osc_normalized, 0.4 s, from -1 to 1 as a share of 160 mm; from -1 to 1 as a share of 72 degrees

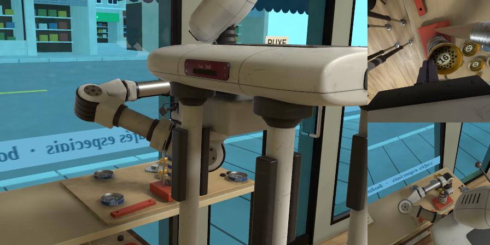R 503 -116 203, 0 0 -100, 100 0 0, 3. Base. Camera -591 682 583, 79 -57 -21, -58 -81 1

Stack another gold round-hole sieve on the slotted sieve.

[-0.004, 0.004, -0.053, 0.000, 0.000, 0.000, 1.00, 0.000, 0.000, 0.000]
